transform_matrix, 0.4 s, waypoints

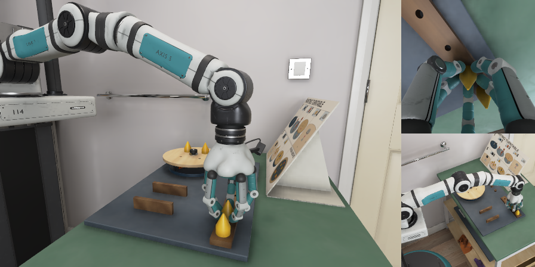R 792 28 42, 0 0 -100, 19 -98 0, 27, tips 0 -21 146, 20 -6 147, 13 17 147, -13 18 146, -20 -7 147. Base. Camera 928 -368 288, -45 87 -19, 89 46 0
matrix: 0.981 0.192 0.001 0.792 0.192 -0.981 0.004 0.028 0.002 -0.004 -1.000 0.042; gripper: 0.027; thumb: 0.000 -0.021 0.146; index: 0.020 -0.006 0.147; middle: 0.013 0.017 0.147; ring: -0.013 0.018 0.146; little: -0.020 -0.007 0.147
base: 0.000 0.000 0.000

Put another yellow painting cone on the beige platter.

gripper: 0.009; thumb: 0.000 -0.013 0.143; index: 0.007 -0.002 0.140; middle: 0.006 0.007 0.141; ring: -0.006 0.008 0.141; little: -0.008 -0.003 0.141
